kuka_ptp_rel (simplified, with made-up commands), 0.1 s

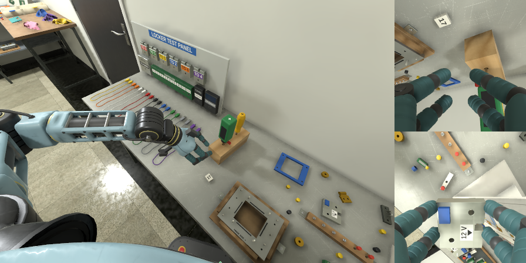R joints 83 137 -80 133 98 -89 61, 194 -491 216, 1 1 -100, 42 -91 -1, 50, tips 19 -32 131, 19 34 131, -19 34 131, -19 -32 131. L joints 71 64 -86 133 -111 46 99, 408 69 159, 29 -57 -77, 89 46 0, 21, tips 19 18 131, 19 -19 131, -19 -18 131, -19 18 131. Torso joints 768. Base. Camera 125 18 613, 61 16 -77, 25 -97 0

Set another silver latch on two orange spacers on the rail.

R: PTP_REL {A1 0.13, A2 1.31, A3 -0.65, A4 -4.47, A5 -0.25, A6 -0.19, A7 -8.89}
R: GRIP(34.8)
L: GRIP(20.7)
